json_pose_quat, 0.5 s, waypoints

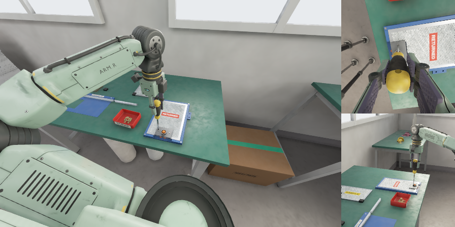R 559 158 192, 0 0 -100, 99 -17 0, 31. Base. Head 13 47. Camera 234 18 530, 67 16 -73, 23 -97 0
{"arm": {"position": [0.559, 0.158, 0.192], "rotation": [0.001, -0.765, -0.644, 0.000], "gripper": 0.031}, "base": [0.000, 0.000, 0.000], "head": [0.231, 0.818]}

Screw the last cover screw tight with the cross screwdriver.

{"arm": {"position": [0.563, 0.159, 0.192], "rotation": [0.001, -0.297, -0.955, 0.000], "gripper": 0.022}}
